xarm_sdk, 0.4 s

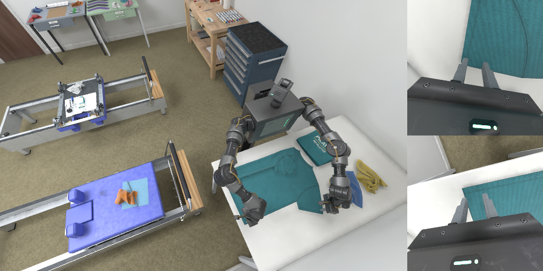R 569 -400 853, -1 0 -100, -100 -2 0, 34. L 679 106 853, 0 -1 -100, -87 49 0, 33. Base. Camera 624 -690 2081, -52 17 -84, 34 94 -2
right.set_servo_cartesian([569.4, -399.8, 852.8, 179.7, 0.1, -88.6])
right.set_gripper_position(260)
left.set_servo_cartesian([679.1, 106.5, 853.0, -179.9, -0.4, -119.6])
left.set_gripper_position(254)
base.move(0.0, 0.0, 0.0)

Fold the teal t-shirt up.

right.set_servo_cartesian([569.7, -399.2, 852.4, 179.7, 0.1, -88.6])
left.set_servo_cartesian([681.2, 106.7, 852.1, -180.0, -0.2, -120.5])
